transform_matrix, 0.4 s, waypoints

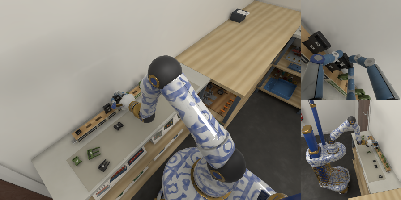R 659 -15 118, 98 -3 -21, 9 -85 53, 31, tips 0 -31 146, 2 1 143, -31 19 147. Base. Camera 101 283 793, 45 -45 -77, -73 -69 -2
matrix: 0.196 0.091 0.976 0.659 0.533 -0.846 -0.028 -0.015 0.823 0.525 -0.215 0.118; gripper: 0.031; thumb: 0.000 -0.031 0.146; index: 0.002 0.001 0.143; middle: -0.031 0.019 0.147
base: 0.000 0.000 0.000

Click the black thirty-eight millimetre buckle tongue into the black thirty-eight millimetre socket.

matrix: 0.195 0.090 0.977 0.659 0.531 -0.847 -0.028 -0.015 0.825 0.524 -0.213 0.107; gripper: 0.016; thumb: 0.000 -0.025 0.145; index: 0.002 0.002 0.143; middle: -0.025 0.012 0.145
